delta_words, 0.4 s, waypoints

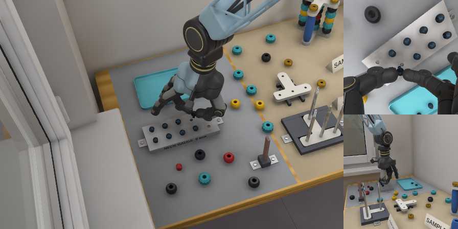R -11 889 705, -15 99 0, -92 -14 36, 7, tips 0 -17 158, 30 94 176, 0 14 161, -30 95 176. Base. Camera 1715, -6 78 62, 100 8 0

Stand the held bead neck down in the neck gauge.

R left 7 down 10 away 4 tipaway 2 cw 2 tipright 2 close 7t500508495i500501500m500487493r500500500 B500500500
